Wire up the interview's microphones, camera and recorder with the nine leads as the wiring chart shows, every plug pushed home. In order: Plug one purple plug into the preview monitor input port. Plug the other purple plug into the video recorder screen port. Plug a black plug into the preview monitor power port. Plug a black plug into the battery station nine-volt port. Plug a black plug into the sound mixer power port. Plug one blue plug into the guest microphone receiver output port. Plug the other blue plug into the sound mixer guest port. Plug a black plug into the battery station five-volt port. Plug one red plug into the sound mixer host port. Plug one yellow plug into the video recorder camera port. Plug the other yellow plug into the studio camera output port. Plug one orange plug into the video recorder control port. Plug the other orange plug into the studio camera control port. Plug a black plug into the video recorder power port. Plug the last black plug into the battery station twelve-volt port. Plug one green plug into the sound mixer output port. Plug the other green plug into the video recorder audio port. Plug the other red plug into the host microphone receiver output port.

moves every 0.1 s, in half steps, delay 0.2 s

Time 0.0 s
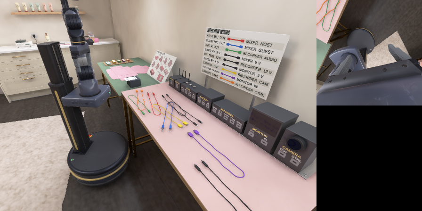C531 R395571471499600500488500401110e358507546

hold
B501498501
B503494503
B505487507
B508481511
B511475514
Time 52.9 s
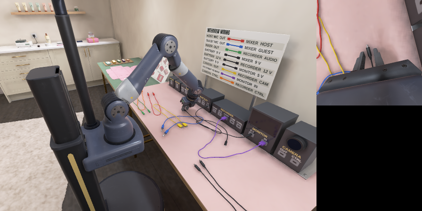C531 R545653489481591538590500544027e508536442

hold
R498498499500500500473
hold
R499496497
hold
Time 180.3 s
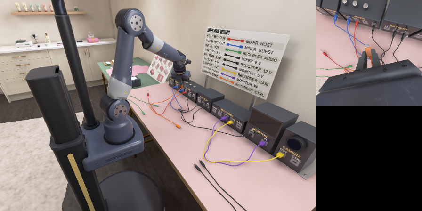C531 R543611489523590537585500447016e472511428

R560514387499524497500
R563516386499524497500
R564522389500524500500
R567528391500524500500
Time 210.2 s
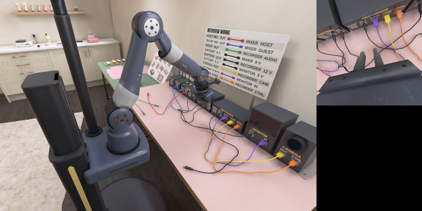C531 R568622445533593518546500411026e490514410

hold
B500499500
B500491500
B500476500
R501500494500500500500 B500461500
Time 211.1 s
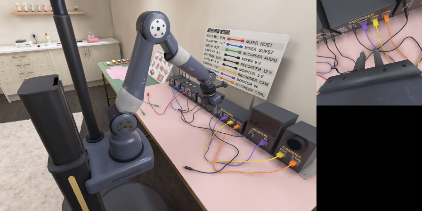C531 R577622429533593517546500411026e499514391

B500483500
R498498504
hold
hold
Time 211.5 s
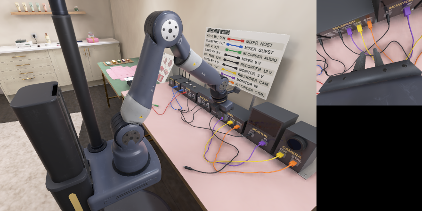C531 R582622418533593518546500411026e503514383

hold
hold
hold
R484504483499492502504
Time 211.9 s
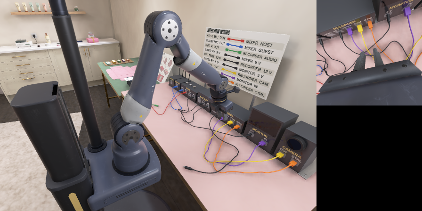C531 R582622419533593517546500411026e503514383

R470512467498482504500
R461514458495466506500
R459516457494452508497
R457516458491442509500
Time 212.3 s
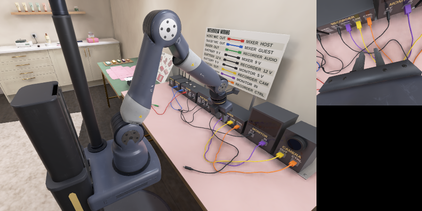C531 R578624415530594519554500416030e502513381

R456516455491438509500
R454516454490436506500
R455516452491436504500
R457516453492436503500
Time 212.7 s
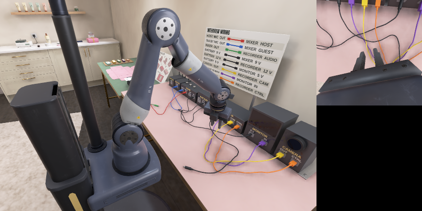C531 R568627405514596523585500447027e502512376

R457516451495436502500
R457516453497436501500
R457516453500436500500
R456516455503436499500
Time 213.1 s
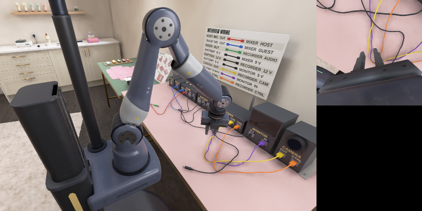C531 R559631395502597523600500492027e502512373

R457516456504436500500
R456516455507436504500
R457516453509436505500
R457516453510438507500
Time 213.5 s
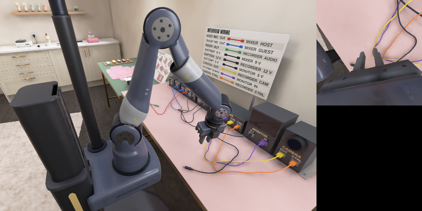C531 R549635385490597524592500539027e503512369

R456514455509440509500
R455514452507442508500
R454516450505450507500
R458514454504468506500
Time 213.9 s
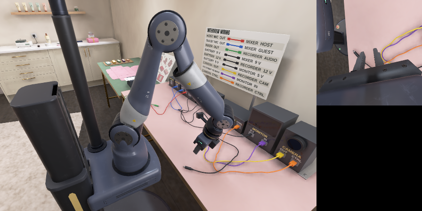C531 R540638376474594523565500576027e507514366

R467512463502486505500
R480506478
R495502493
hold
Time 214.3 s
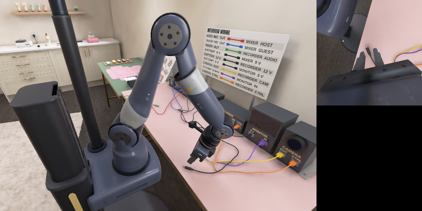C531 R532641367465592519548499588027e509515362

hold
hold
hold
hold
R499500502
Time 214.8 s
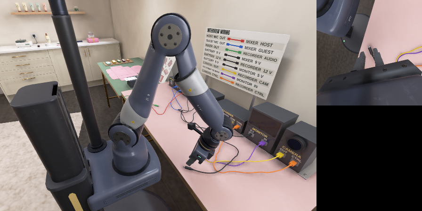C531 R531641366466592519548500588027e509515362

hold
R500500500
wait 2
R499520502
R499540502500502500500
R499548502
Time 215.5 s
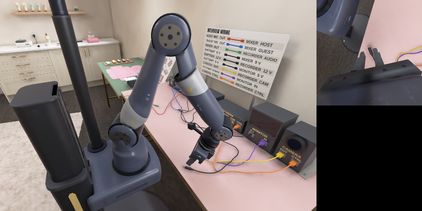C531 R532641367466592519548500588027e510516362

R500542500
R500532500
R500520500
R500512500
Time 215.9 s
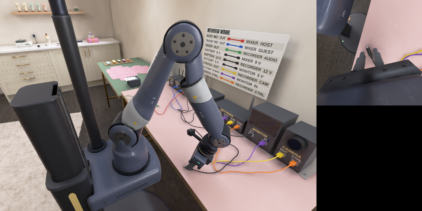C531 R532651367465592519549500587027e519521361

R498506499
R498502499
hold
hold
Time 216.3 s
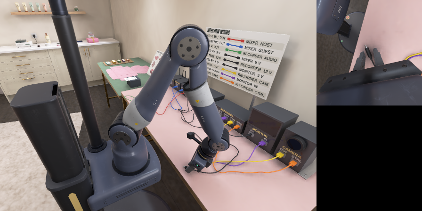C531 R532653367466592519549500587026e520522361

R498500499500502500474
R498496499
hold
hold
hold
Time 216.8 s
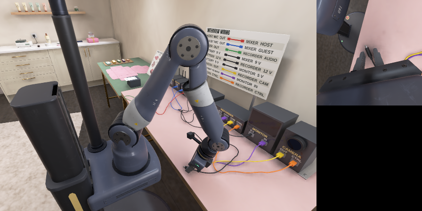C531 R532653367466592520550500587027e520522361

hold
hold
hold
hold
